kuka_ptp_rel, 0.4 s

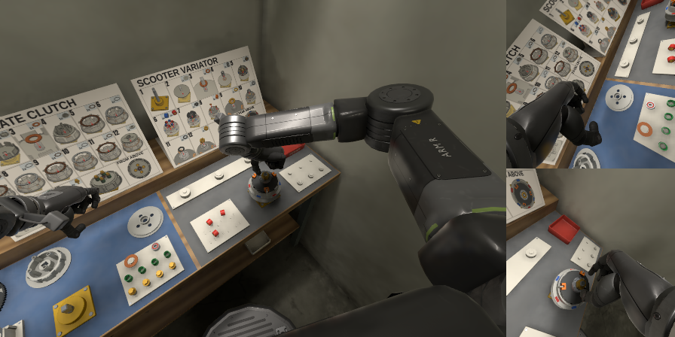R joints 83 25 -102 94 59 -104 140, 481 -169 144, 0 0 -100, 35 -94 0, 20, tips 15 22 124, 15 71 126, 6 44 75, -10 40 66, -21 39 59. L joints 34 72 -46 119 56 -54 26, 424 301 161, 0 0 -100, -94 33 0, 26, tips 16 -18 106, 16 -75 107, 6 -43 74, -10 -40 66, -22 -39 60. Torso joints 379. Base. Head -15 50. Camera 68 -18 666, 62 -17 -77, -26 -97 0

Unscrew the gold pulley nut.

R: PTP_REL {A1 -0.49, A2 -0.06, A3 -0.23, A4 -0.44, A5 -0.45, A6 0.48, A7 -0.04}
R: GRIP(20.1)
L: PTP_REL {A1 0.02, A2 -0.04, A3 -0.02, A4 -0.12, A5 0.07, A6 0.03, A7 -0.11}
L: GRIP(26.1)
